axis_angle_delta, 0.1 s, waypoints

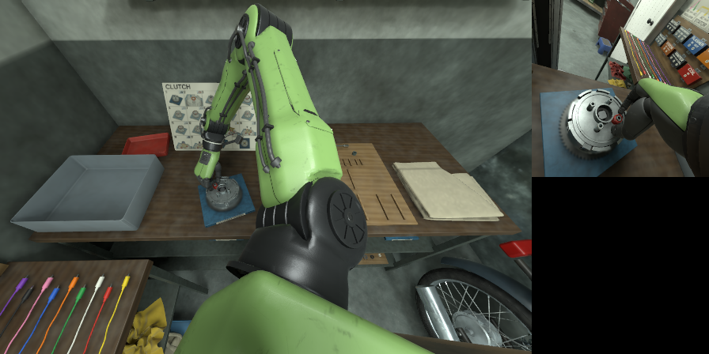R 410 -342 89, 0 0 -100, 3 100 0, 14, tips 15 27 124, 15 67 125, 7 43 74, -10 41 66. Base. Head -66 52. Camera 81 -69 624, 25 -56 -79, -91 -41 0

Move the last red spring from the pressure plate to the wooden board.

position: -0.1 0.0 -0.1; rotation: 0.71 0.53 -0.47 0.4; gripper: 0.8; thumb: 0.0 0.5 0.0; index: 0.0 -0.5 0.0; middle: 0.0 0.0 0.0; ring: 0.0 0.0 0.0
base: 0.0 0.0 0.0
head: 0.4 0.0
